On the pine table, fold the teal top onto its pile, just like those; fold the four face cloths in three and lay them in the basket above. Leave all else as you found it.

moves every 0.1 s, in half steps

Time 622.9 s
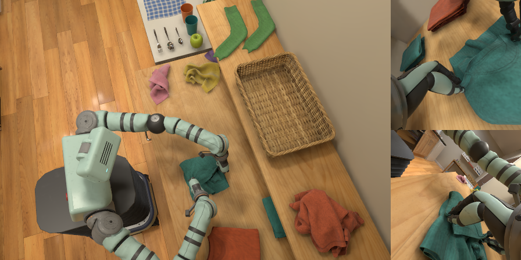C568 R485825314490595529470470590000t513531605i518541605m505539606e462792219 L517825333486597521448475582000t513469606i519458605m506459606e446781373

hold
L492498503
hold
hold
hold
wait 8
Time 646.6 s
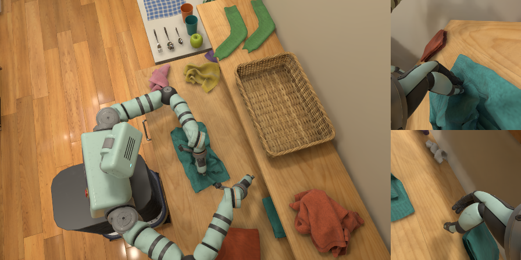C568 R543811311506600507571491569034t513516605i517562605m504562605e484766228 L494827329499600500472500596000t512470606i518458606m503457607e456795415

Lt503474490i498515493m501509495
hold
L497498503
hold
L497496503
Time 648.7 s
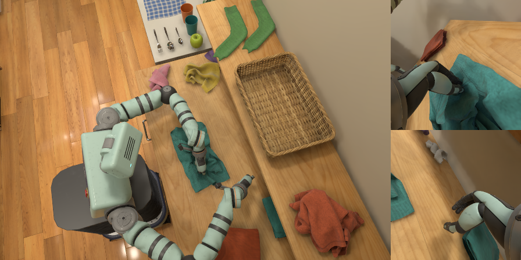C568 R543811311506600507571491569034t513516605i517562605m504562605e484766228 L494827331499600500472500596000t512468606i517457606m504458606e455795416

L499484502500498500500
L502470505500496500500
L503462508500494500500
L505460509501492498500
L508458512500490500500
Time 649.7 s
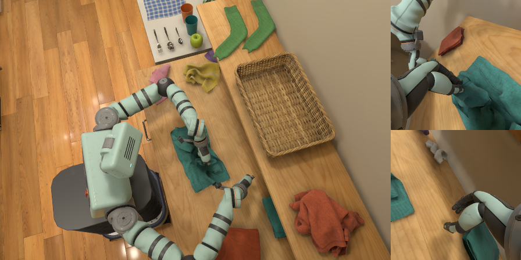C568 R543811311506600507571491569034t513516605i517562605m504562605e484766228 L499808337500600498454501589000t512468606i517457606m504458606e454783420

L514462526497482497500
L515466529495480497500
L515468529495480497500
L515470529495482496500
L514474526495482496500
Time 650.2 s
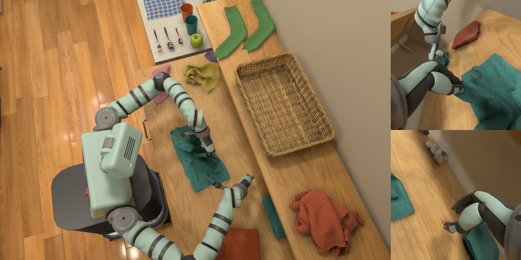C568 R543811311506600507571491569034t513516605i517562605m504562605e484766228 L504800345503600494439506579000t512468606i517457606m505457606e451778424

L511480523495484496500
L505488513
L500494504
hold
hold
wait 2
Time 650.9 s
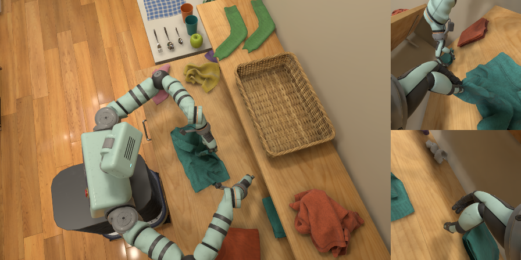C568 R543811311506600507571491569034t513516605i517562605m504562605e484766228 L506798347505600493435509575000t512468606i517457606m505457606e449777426

L508490510495492496500
L521484521493486492500
L526482525492484490500
L526482525490484489500
L529482524490484489500
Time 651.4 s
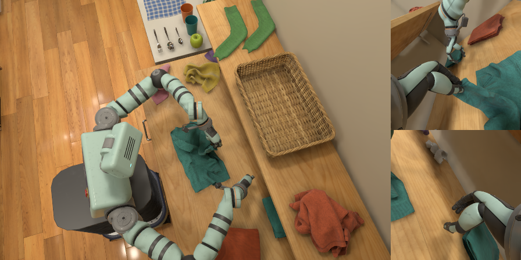C568 R543811311506600507571491569034t513516605i517562605m504562605e484766228 L512795351513598487428518567000t512468606i517457606m505457606e447778429

L530486525490484489500
L533488524491482487500
L535488525491482487500
L537490524492482488500
L539494520493482486500
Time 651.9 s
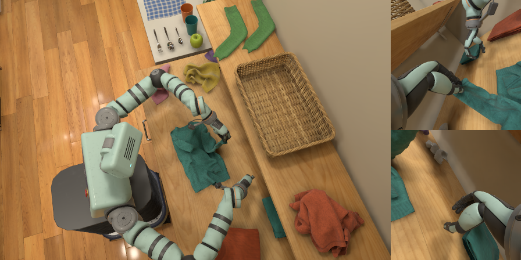C568 R543811311506600507571491569034t513516605i517562605m504562605e484766228 L523792358526595482420531552000t512468606i517457606m505457606e446781430

L541498517493482486500
L543500516492482488500
L542504513494484489500
L544512514497484488500
L546518515495484487500
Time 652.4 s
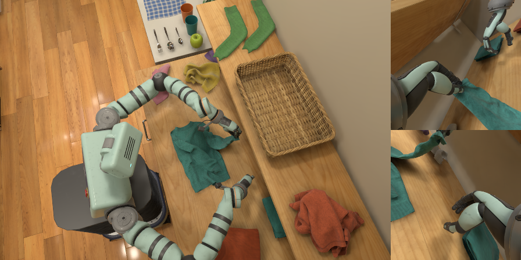C568 R543811311506600507571491569034t513516605i517562605m504562605e484766228 L534793362538591481418542538000t511468606i517457606m505457606e448786428

L546522515494484489500
L545528512496484489500
L545530512498484490500
L543530511498488490500
L542530510498490490500
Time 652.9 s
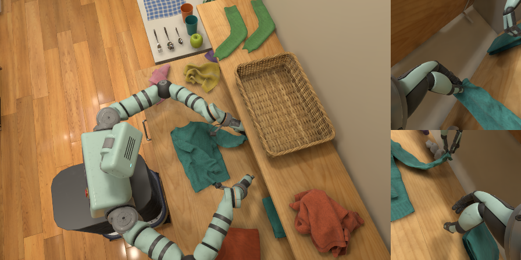C568 R543811311506600507571491569034t513516605i517562605m504562605e484766228 L550802366549586485418552524000t511468606i517457606m505457606e452794422

L539530511499490493500
L537530510499492493500
L535528510499494493500
L533528509500494496500
L532530508499494497500
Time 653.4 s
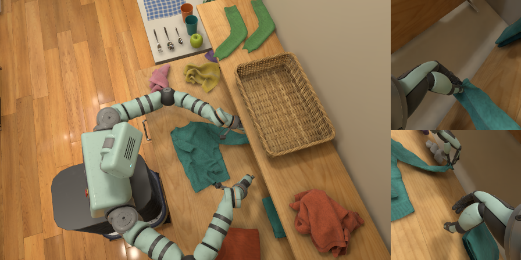C568 R543811311506600507571491569034t513516605i517562605m504562605e484766228 L560810368555583487419556518000t511468606i517457606m505457606e455800415

L528530506500496496500
L526530505500496496500
L525530507
L523528506499498497500
L521526503
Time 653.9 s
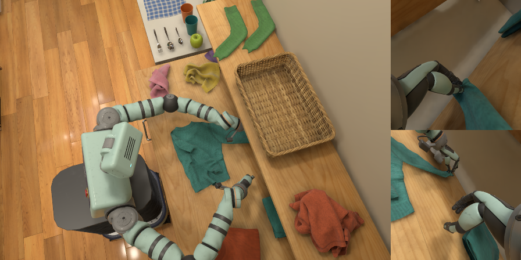C568 R543811311506600507571491569034t513516605i517562605m504562605e484766228 L570821370557581488420558515000t511468606i517457606m505457606e458803408

L518526504501498498500
L515522505
L507510503
hold
L494496499
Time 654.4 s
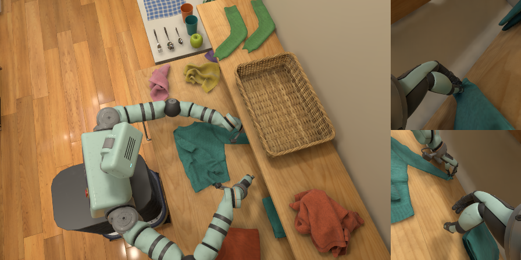C568 R543811311506600507571491569034t513516605i517562605m504562605e484766228 L574826371558581489420559514000t511468606i517457606m505457606e460803403

hold
Li499516493
L496494500t503485494i500508496m499502497
L498492499t502502498i501490501m499490499
L498492499t501515499i500482500m499482500
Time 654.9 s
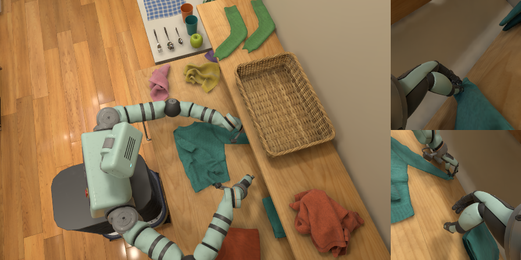C568 R543811311506600507571491569034t513516605i517562605m504562605e484766228 L574825371558581489420559514003t512468604i518453606m504452605e460802402

L496492498t501518499i500480499m500484499
L496490500t500515500i500487499m500489500
L496490500t500506500i500495500
L496490500
L496492498
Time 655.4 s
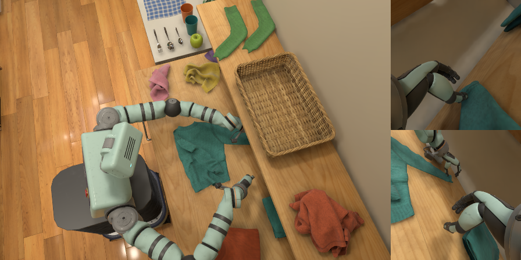C568 R543811311506600507571491569034t513516605i517562605m504562605e484766228 L575824370558581489420559514034t513484604i518437606m503437605e460801402

L496492498
L496492500
L496492500
hold
hold
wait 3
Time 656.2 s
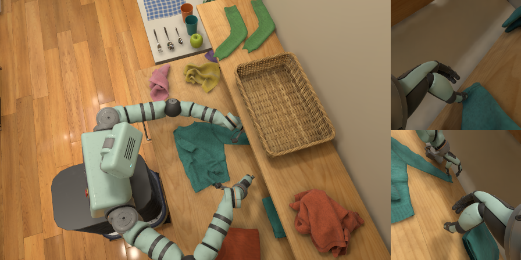C568 R543811311506600507571491569034t513516605i517562605m504562605e484766228 L575823370558581489420559514034t513484605i518437606m503437605e461800401

L489498499
hold
hold
L494494499
hold
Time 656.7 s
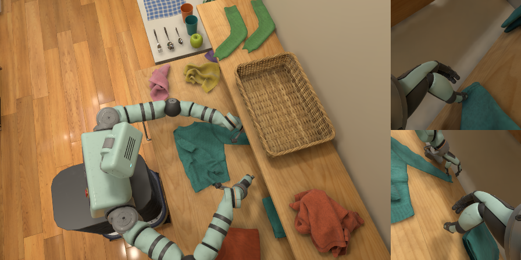C568 R543811311506600507571491569034t513516605i517562605m504562605e484766228 L574823370558581489420559514034t513484605i518437606m503437605e460801402

R495496502 L494494499
R493496506499504502500 L481482502500500504500
R490498508497508501500 L465466504500500509500
R486498511497510501500 L455458506501500512500
R486496511498510504500 L451456506502500514500e490472537
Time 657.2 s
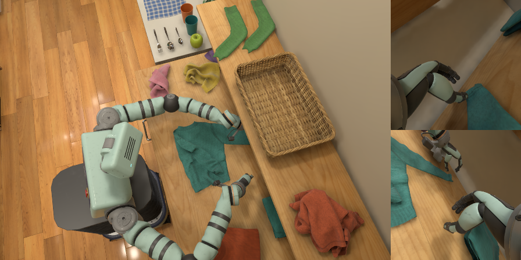C568 R541812312506600505574492567034t513516605i517562605m504562605e485765230 L570818371554583490418555514034t513484605i518437606m503437605e458799409

R486498511498510504500 L449458505502500514500e488470536
R486500511497510501500 L444460507502500514500
R484502510497510501500 L438464511501502516500
R484500510498508504500 L434468514503502517500
R484500510497508503500 L429470516503504517500
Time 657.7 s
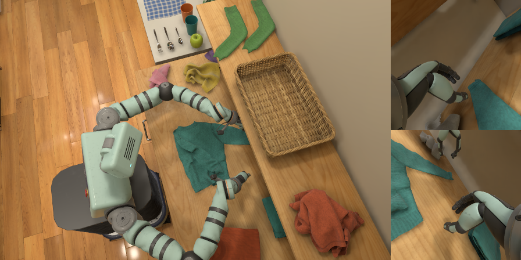C568 R538812315504600503580495559034t513516605i517562605m504562605e486763232 L555809373542590492411543516034t513484605i518437606m503437605e453792421

R484500510497510503500 L424470516502506519500
R482500510499508502500 L421472519502508519500
R482500510499508502500 L420472521504510520500
R485500509499508502500 L419474518504510520500
R485500509499508502500 L418474515502510519500
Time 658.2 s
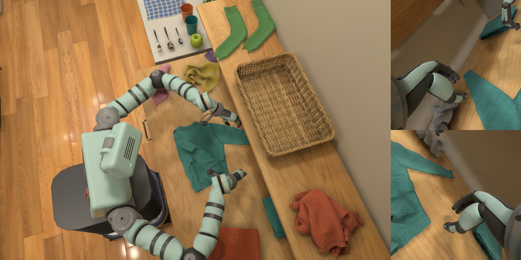C568 R534813317501600501585498553034t513516605i517562605m504562605e487762235 L534802378527596493407528523034t513484605i518437606m503437605e443785433

R485502509499508502500 L417476513503510517500
R485502509499506502500 L419478509503510517500
R485502509499506502500 L422480502503510517500
R488502508500506500500e506492516 L426478499504510515500
R488502508498506499500e507492514 L429480496505510513500
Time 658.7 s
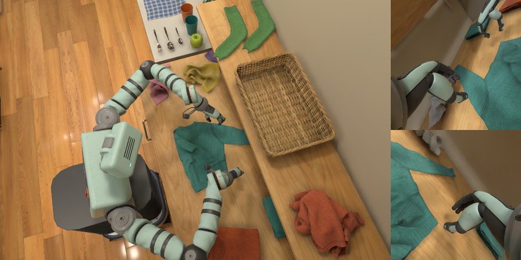C568 R531815320499600501588500547034t513516605i517562605m504562605e487761237 L512797380512599495406513532034t513484605i518437606m503437605e433777441

R488500508500506500500 L432482495503510512500
R490502507500506500500 L436484495503510512500
R490500507500504500500 L440482492502510510500
R489500506500504500500 L443486489503508508500
R491500505500504500500 L449488492503508508500
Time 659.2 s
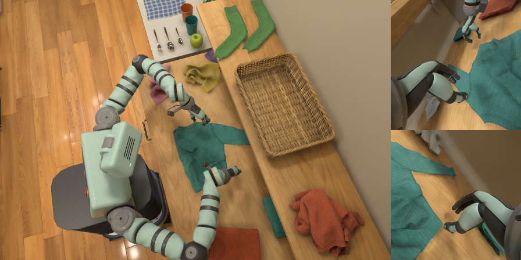C568 R528816322500600500591500542034t513516605i517562605m504562605e488760240 L493793379502600499409503542034t513484605i518437606m503437605e426771445

R495500502 L468490494
hold
hold
hold
hold
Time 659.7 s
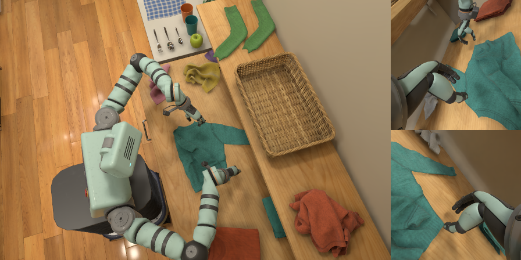C568 R527816322500600500591500541034t513516605i517562605m504562605e488760240 L489792378500600499410500544034t513484605i518437606m503437605e424770445

hold
hold
R499494497 L501496498
hold
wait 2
R491504500500502500500t500505500i500495500m500495500
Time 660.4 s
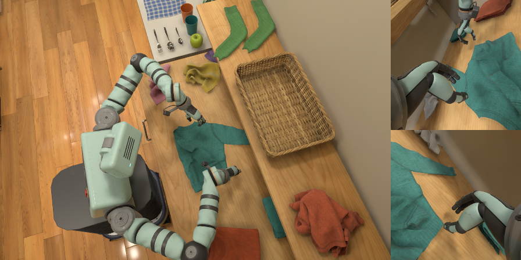C568 R528816322500600500591500541034t513516605i517562605m504562605e488760240 L489792378500600499410500544034t513484605i518437606m503437605e425770445

R487510499500506500500t500511500i500490500m500489500
R487514499500506500500t500504500i500498500m500499500
R487516500500506500500t501511498i500494499m500497499
R487518500500506500500t500503500i500496500m500496500
R487518499500506500500t500503500m500495500
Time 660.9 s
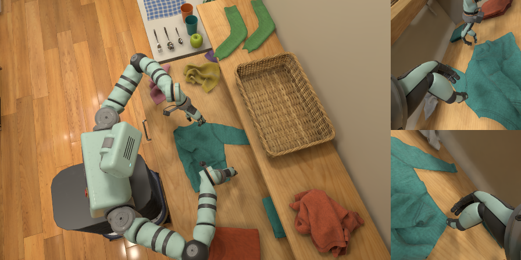C568 R525820322500600500593500537017t513526604i518555605m504556605e489761241 L489792378500600499410500544034t513484605i518437606m503437605e425770445

R490518498t500502500i500498500m500499500
R495518497t501512496i500492497m500496498
R496518498t500501500i500498500m500499500
R496516498t500505498i500495499m500497499
R496514500t500509497i500493498m500496499
